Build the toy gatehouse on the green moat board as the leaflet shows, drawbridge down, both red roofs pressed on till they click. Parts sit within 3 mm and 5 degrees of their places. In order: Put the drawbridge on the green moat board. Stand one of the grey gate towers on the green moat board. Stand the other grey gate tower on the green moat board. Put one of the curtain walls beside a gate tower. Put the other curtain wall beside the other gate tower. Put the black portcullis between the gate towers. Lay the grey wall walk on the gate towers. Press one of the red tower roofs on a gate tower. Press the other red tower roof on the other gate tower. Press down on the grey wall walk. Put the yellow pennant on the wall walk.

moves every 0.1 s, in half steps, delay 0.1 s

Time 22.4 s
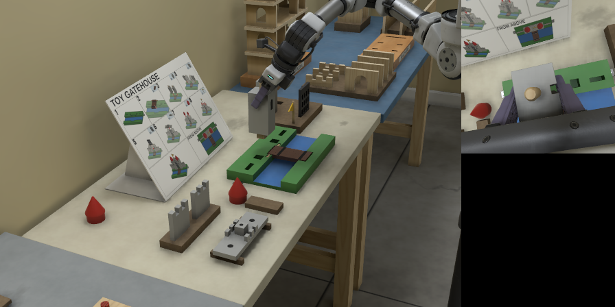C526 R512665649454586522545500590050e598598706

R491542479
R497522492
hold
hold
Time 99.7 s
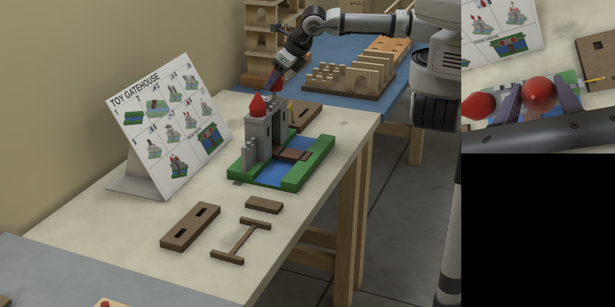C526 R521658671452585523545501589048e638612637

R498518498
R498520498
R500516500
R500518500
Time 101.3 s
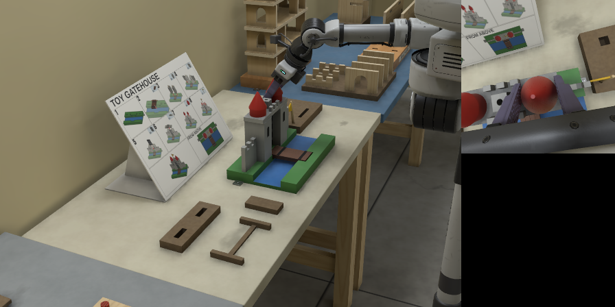C526 R520667671452585523545501589048e638616638

hold
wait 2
R502498500
R502502500
hold
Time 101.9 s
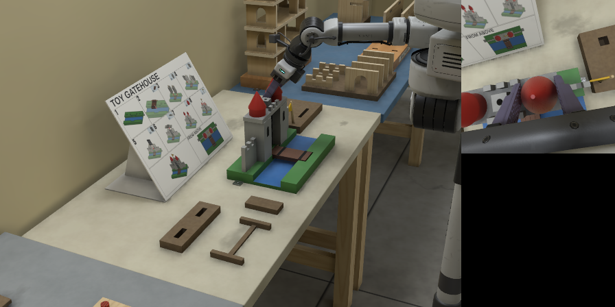C526 R520666670453585523545501589048e637615638

hold
R500500500
hold
R500500500500500500514
hold
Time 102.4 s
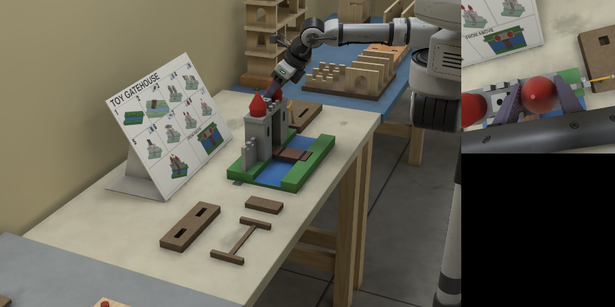C526 R520667671453585523545501589048e638615638

hold
hold
hold
hold
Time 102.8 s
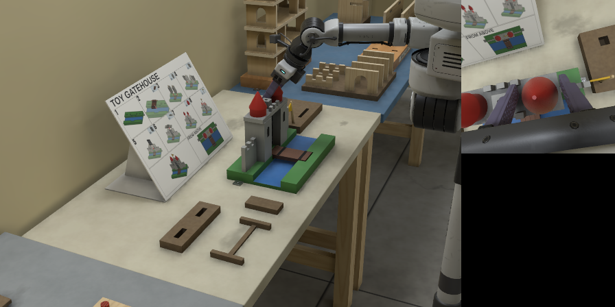C526 R520666671452585523545501589062e638615638

R500498500
R500484500
R504468499500498500500
R519462491500496498500
R532466485499492496500
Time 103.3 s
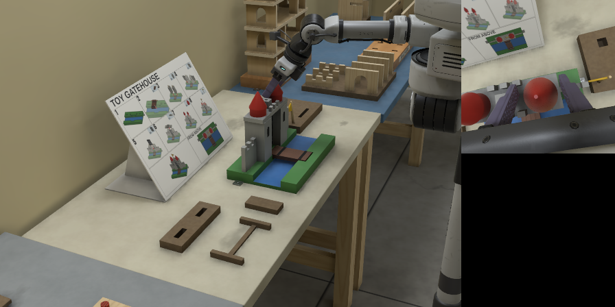C526 R520663671452585523544501590062e638614637

R538478486499480494500
R539492492497470490500
R536500501494466489500
R533504507496464486500
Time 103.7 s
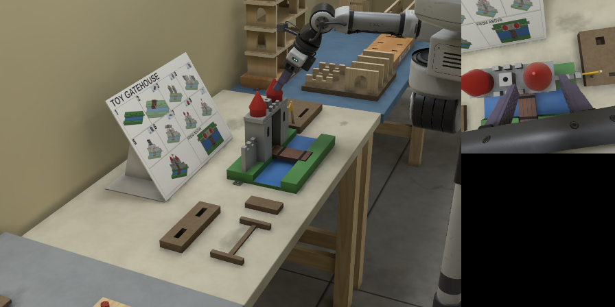C526 R528658668454587515532500595062e643612635

R530508514498464486500
R527510518498464488500
R522512523500464488500
R518512526500464488500
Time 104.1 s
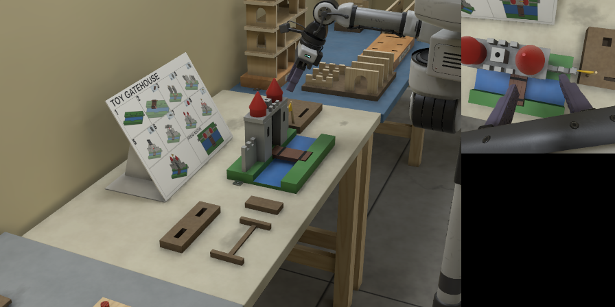C526 R535659671460592501505501600062e643615635

R514514528502466488500
R512516528502466488500
R510516529504464487500
R509516531504464487500
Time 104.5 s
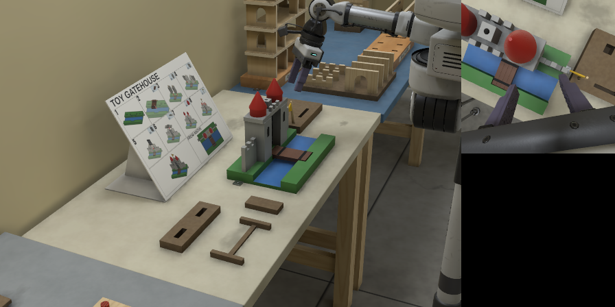C526 R538662676469595493479501598062e637616638

R507516531504466487500
R505516532506466489500
R505518532508464489500
R505518532508464489500
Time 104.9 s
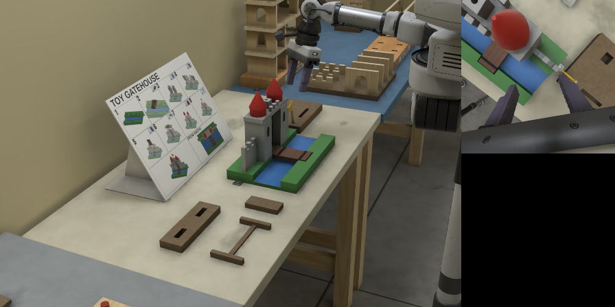C526 R540666682479597489457501590062e629616641

R503518532508466489500
R503518532509466491500
R501520532509464491500
R501520530509464493500
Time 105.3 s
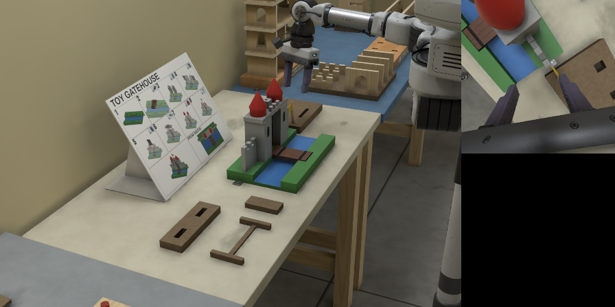C526 R541670690491599491432501573062e621616643

R501522530511466492500
R499524533511466492500
R497532535509472495500
R497544535508480497500
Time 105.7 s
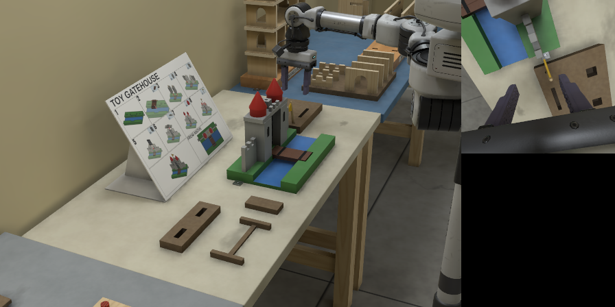C526 R541675697499600496415501553062e614617644

R498556525504488499500
R498562510502496500500
R500554502
R500538500
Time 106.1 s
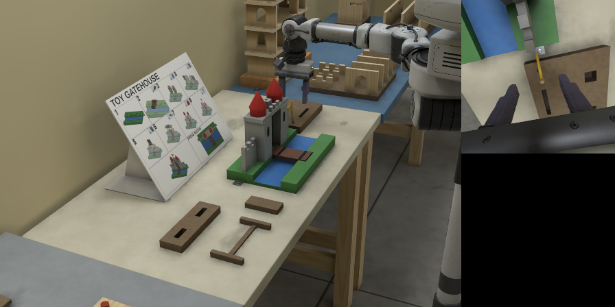C526 R540684702500600499410501544062e611623645

R500520500
hold
R500500500
hold
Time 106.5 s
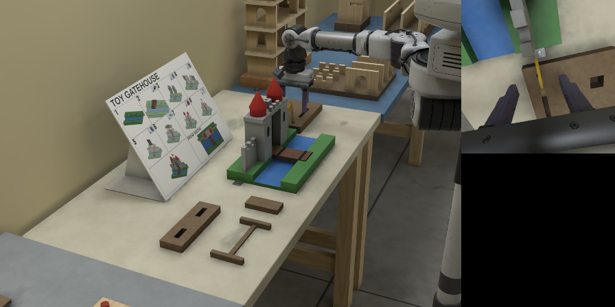C526 R540692702500600500410501544062e611625645

R498500500500500500460
R492498499500502498460
R488498498500502498460
R490498500
hold
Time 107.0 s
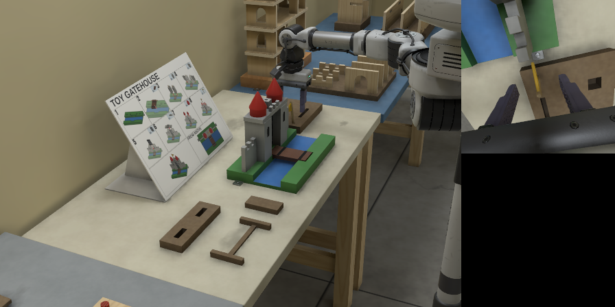C526 R539691702501600500411502545057e609625645

R500500500500500500460
R500500500500500500465
hold
hold
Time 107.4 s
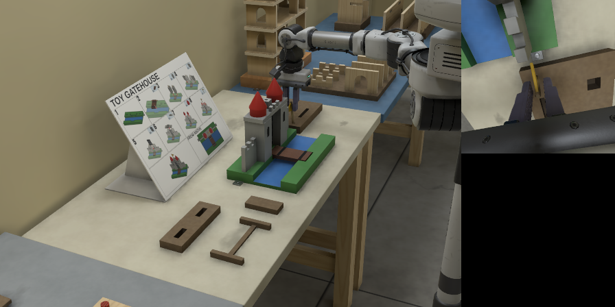C526 R538691702502600500411502545011e608625645

hold
hold
hold
R494496501
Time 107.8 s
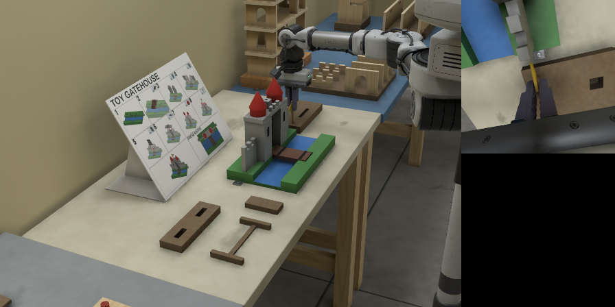C526 R539691702503600499411503545007e608625645

R492482499
R491464497
R493444491
R494434485503502504500
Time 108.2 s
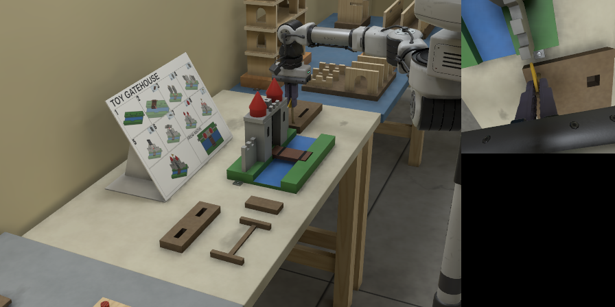C526 R539687701503600499411503545007e608623645

R501442482500516502500
R503456479498530500500
R501468482498536500500
R500474486498538500500
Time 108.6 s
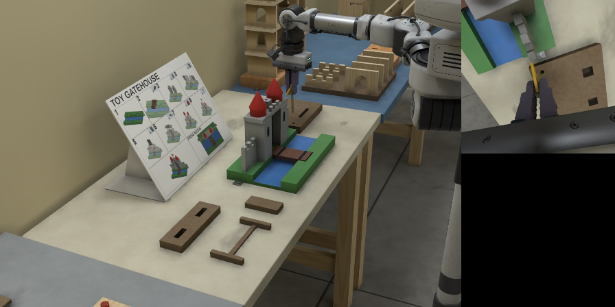C526 R538675697501600499418501558007e611617644

R500474486498538502500
R500476486498538502500
R502476486500538500500
R502476486500538500500
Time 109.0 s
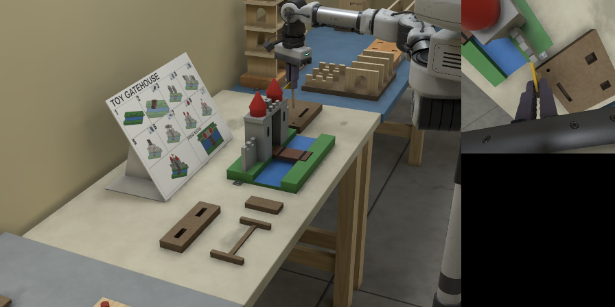C526 R539670694500600499438501579007e614614643

R500476484498538500500
R500478484498538500500
R500478484500538500500
R500476484500538502500
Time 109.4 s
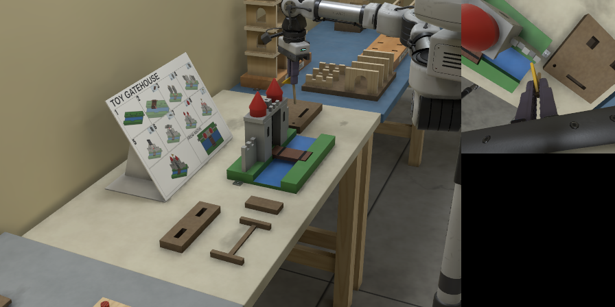C526 R539665691500600499460501592007e616610643

R500476484498538502500
R500478484498538502500
R499480482500538500500
R499480482500536500500
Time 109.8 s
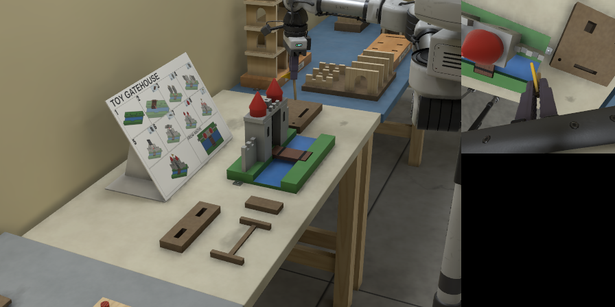C526 R539659687498600499492501600007e618607642

R499478482500536500500
R499478482500538502500
R499480482498538502500
R499480482498538500500
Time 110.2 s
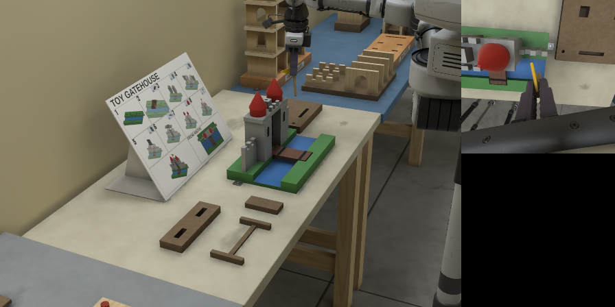C526 R538655683497600500520500598007e620603640

R499480480500538500500
R499482478500538500500
R499482480500538500500
R497482480500538502500
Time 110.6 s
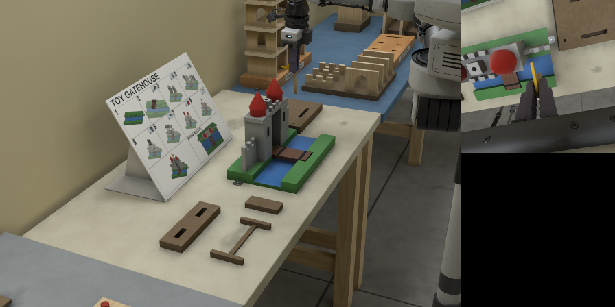C526 R538651680497600501544500590007e622599639

R497482478500538502500
R497482478500538500500
R495484479500538500500
R495486479500538500500e502498500
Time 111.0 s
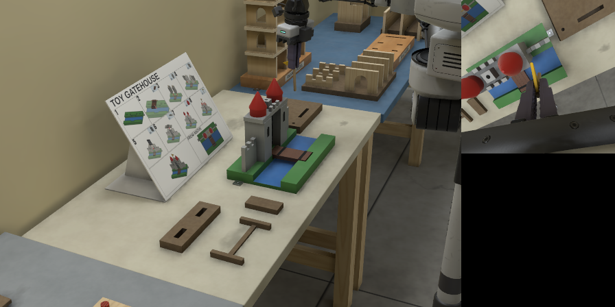C526 R538647675497600503570500571007e623594637

R497484478500538500500e503510504
R497486478500538500500e502502500
R494486477502538500500
R492486477502538500500
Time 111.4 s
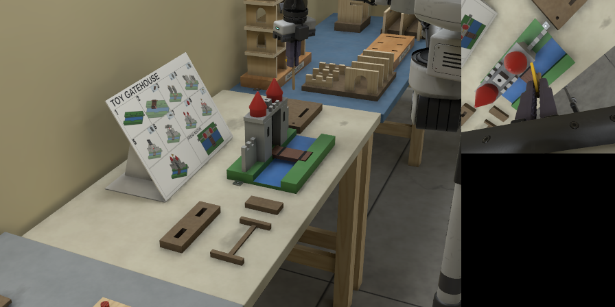C526 R537643670498600504588500548007e623594637

R492488477500538500500e496502503
R492490477500538500500e495514507
R490494477500538500500
R486492476500538500500
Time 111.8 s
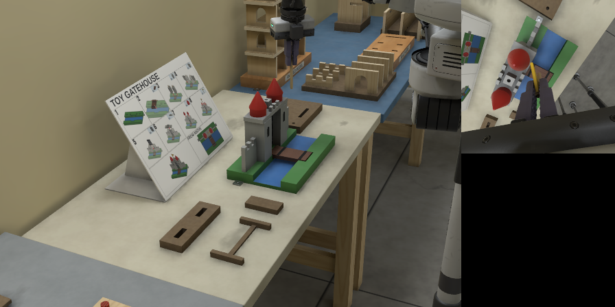C526 R535641665499600506598499521007e623593637

R486492476502538500500
R484496476502538500500e488498502
R483498478500538500500e483516511
R481500483500538500500e481508507
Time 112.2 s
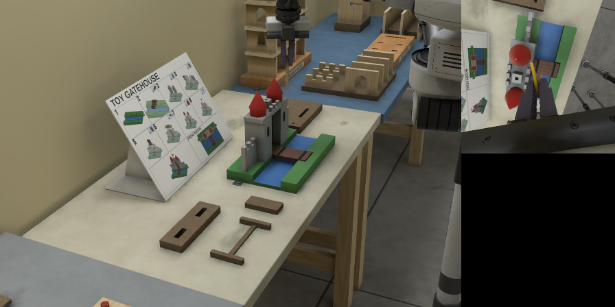C526 R532640660501600507600499492007e620591636

R480502485500538500500e478494501
R476502486500538500500
R464506491502534500500
R455512499502528500500
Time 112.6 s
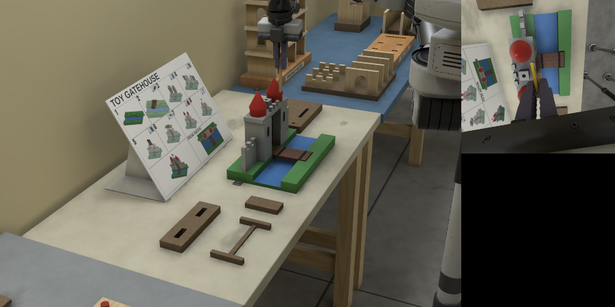C526 R527640656503600507594499465007e615591637

R452514505500516500500
R459512510
R477508510
R492502503
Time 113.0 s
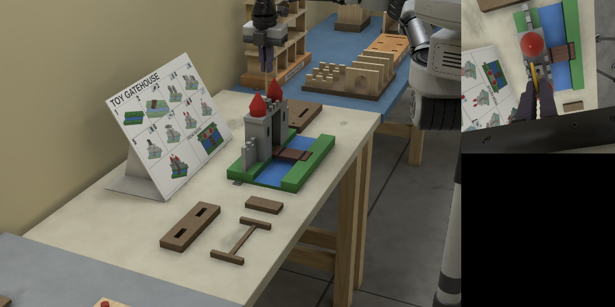C526 R517643658505600507589499455007e605591638

hold
hold
R502508500504502499500
R504516499508504497500
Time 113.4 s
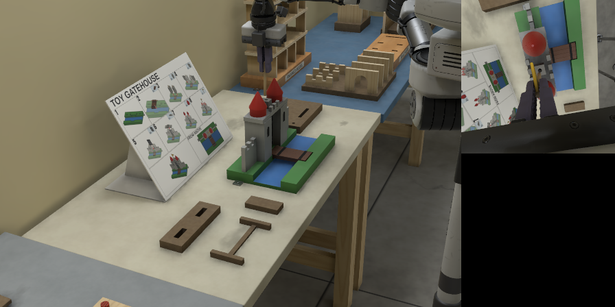C526 R517643658504600507589499455007e604591638

R504518499506502497500
R502516500
R500518500
R500520498
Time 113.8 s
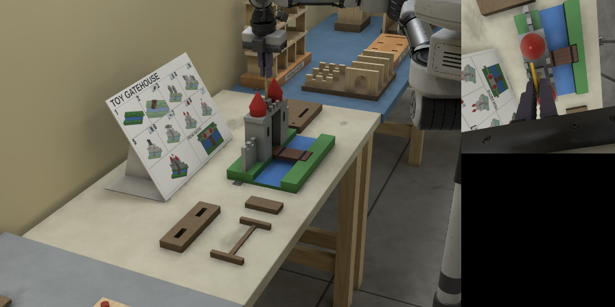C526 R518647658506599511589500454007e605591638

R500520498
R502518498
R500512500
hold
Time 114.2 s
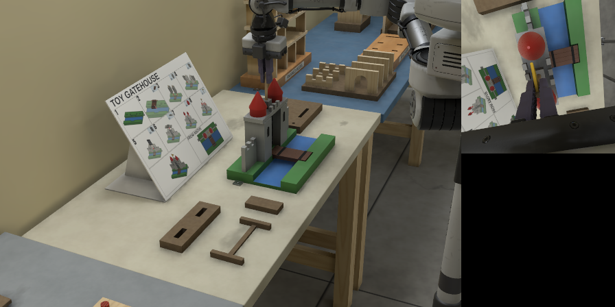C526 R518651657506599511589500454007e605593639

R500500500
hold
R500500500500500500513
hold
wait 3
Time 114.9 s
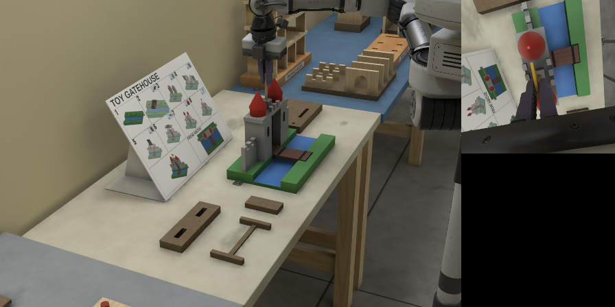C526 R518651657506599511589500454007e605593639

hold
R500498500
R500484500
R500468500
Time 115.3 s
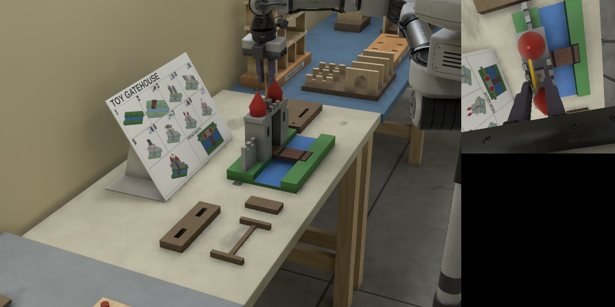C526 R518651657506599510589500454020e605593639

R504448497
R509434493
R528428484e522472487
R549430474e542494496
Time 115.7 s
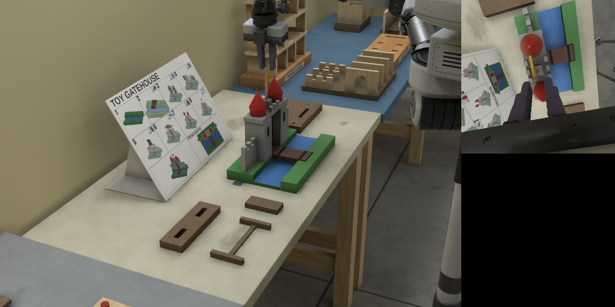C526 R519639656506599511589500454020e605589637

R558440471e550500496
R555454473
R541468478500500498500
R528478484
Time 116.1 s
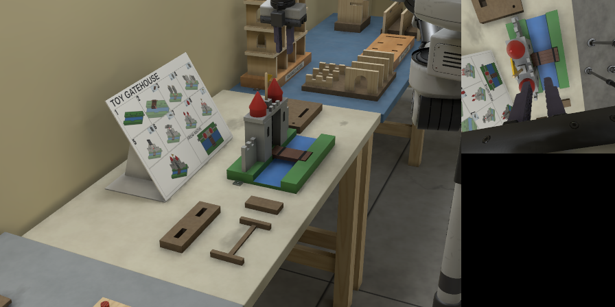C526 R530627651505599511589500454020e615586635

R513488492
hold
hold
hold
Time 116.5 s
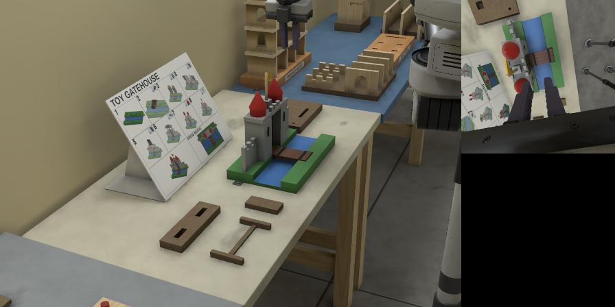C526 R533624649506599511589500454020e619585634

hold
hold
hold
hold
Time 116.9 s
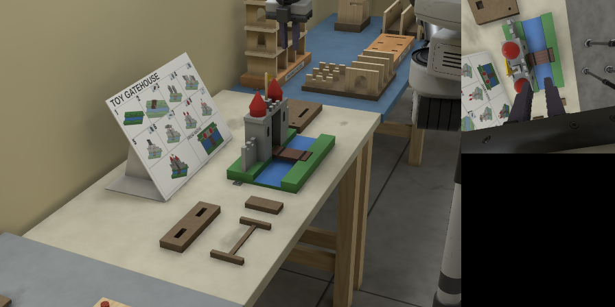C526 R533624649506599510589499454020e618585634

hold
hold
hold
hold
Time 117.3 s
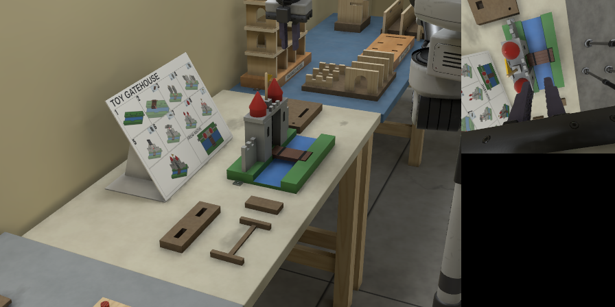C526 R533624649506599510589499454020e618585634

done
